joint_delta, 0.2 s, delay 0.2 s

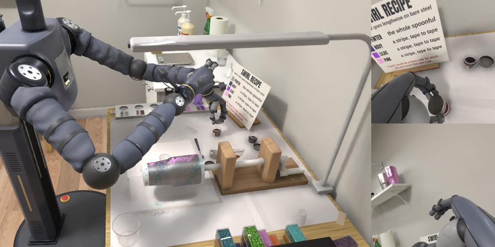R joints 55 38 -59 102 19 -1 100, 595 13 352, 13 97 -18, 82 0 58, 55, tips 15 12 125, 23 82 126, 7 81 126, -10 40 66, -21 39 59. L joints 56 10 -48 65 22 -84 81, 692 95 73, 0 -31 -95, -75 -63 20, 34, tips 16 -22 124, 24 -71 125, 7 -70 125, -10 -42 56, -22 -41 51. Torso joints 663. Base. Camera 458 -1023 811, 7 83 -56, 100 -6 3

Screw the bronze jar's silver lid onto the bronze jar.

R500500500500500500500501t500499500i501500500m500500500r500501500l500500500 L492499500492497513500486t501486497i499508498m500506498r500500500l501500500 B500500500
